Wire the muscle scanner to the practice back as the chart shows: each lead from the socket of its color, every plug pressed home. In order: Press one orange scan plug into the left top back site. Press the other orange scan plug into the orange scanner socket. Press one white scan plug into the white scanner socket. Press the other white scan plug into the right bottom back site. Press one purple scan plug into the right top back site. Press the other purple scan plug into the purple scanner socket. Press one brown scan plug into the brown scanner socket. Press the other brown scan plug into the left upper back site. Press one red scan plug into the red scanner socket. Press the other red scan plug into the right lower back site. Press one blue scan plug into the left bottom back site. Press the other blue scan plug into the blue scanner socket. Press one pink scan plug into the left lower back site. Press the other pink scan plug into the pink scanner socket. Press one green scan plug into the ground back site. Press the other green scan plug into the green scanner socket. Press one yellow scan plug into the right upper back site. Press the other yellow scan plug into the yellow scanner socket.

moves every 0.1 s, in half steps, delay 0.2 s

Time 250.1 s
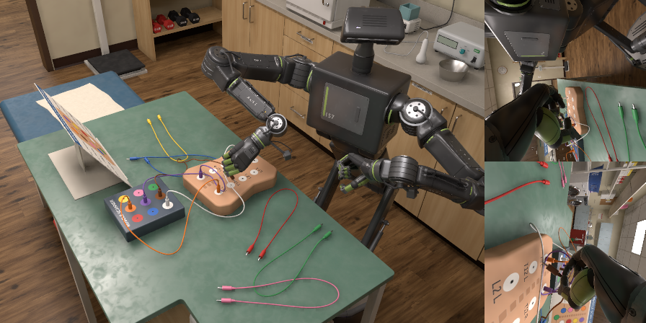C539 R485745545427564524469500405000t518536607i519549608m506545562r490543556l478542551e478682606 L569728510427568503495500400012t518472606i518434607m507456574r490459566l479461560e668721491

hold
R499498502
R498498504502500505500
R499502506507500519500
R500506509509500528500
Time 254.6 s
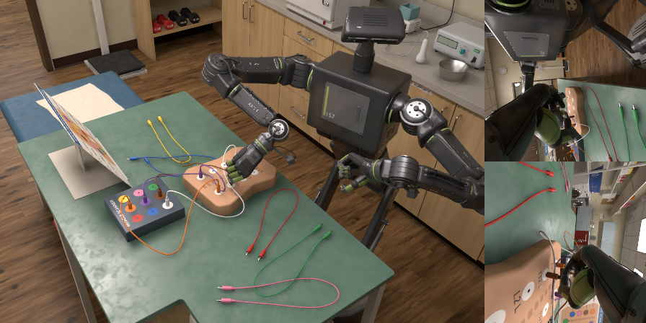C539 R488752544430568523469499405000t518537606i519549608m506545562r490543556l478542551e478687604 L570728510427568503495500400012t518472606i518434607m507456574r490459566l479461560e668721491

hold
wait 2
R500502504t502518489i504484486m500500501r500500501l500500501
R498498504t501508495i501497494m500501503r500499502l500500503
R498498504t500496499i499512499m500500506r500498505l501498506
Rt500491501i498516500m500499506r500498508l501498505
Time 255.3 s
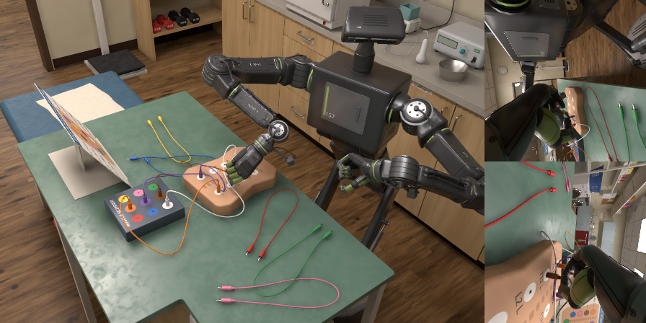C539 R488753544430568523469499405000t518537606i519549608m506545563r490543556l478542551e478688604 L570728510427568503495500400012t518472606i518434607m507456574r490459566l479461560e668721491

Rt500489503i498516502m500499505
Rt500493501i499508501r500499505l500500502
Rt500498500m500499505r500500502l500500502
hold
Ri500499500r500500501
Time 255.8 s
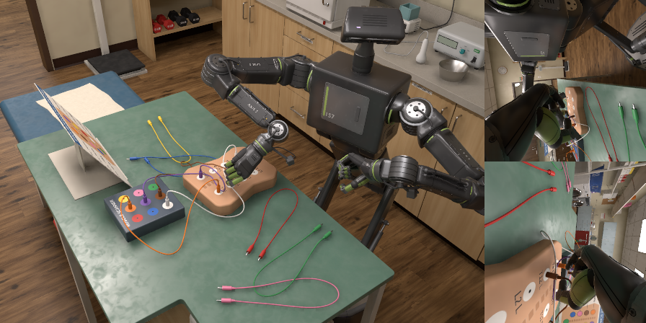C539 R488753544430568523469500405012t518528607i517566608m506544570r490541565l478540557e478688604 L569728510427568503495500400012t518472606i518434607m507456574r490459566l479461560e668721491

Rt500501500l501500501
hold
R498498504l501499501
hold
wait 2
R517478497t500502499i500498499r500500499
